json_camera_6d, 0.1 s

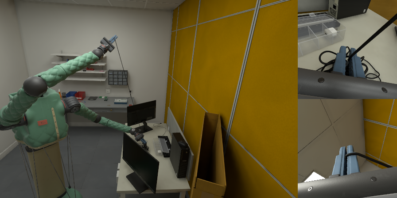R -270 -504 1325, 62 -75 24, 69 66 30, 3. L -44 520 1943, 72 54 -44, -63 23 -74, 8. Camera 1236, 4 -94 -33
{"right": {"position": [-0.270, -0.504, 1.325], "rotation": [0.386, 0.019, -0.922, 0.687, 0.661, 0.301], "gripper": 0.003}, "left": {"position": [-0.044, 0.520, 1.943], "rotation": [0.301, -0.806, -0.510, -0.630, 0.234, -0.741], "gripper": 0.008}}

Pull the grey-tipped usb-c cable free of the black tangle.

{"right": {"position": [-0.271, -0.508, 1.322], "rotation": [0.381, 0.014, -0.924, 0.691, 0.660, 0.295], "gripper": 0.000}, "left": {"position": [-0.044, 0.522, 1.945], "rotation": [0.297, -0.807, -0.511, -0.629, 0.237, -0.740], "gripper": 0.009}}
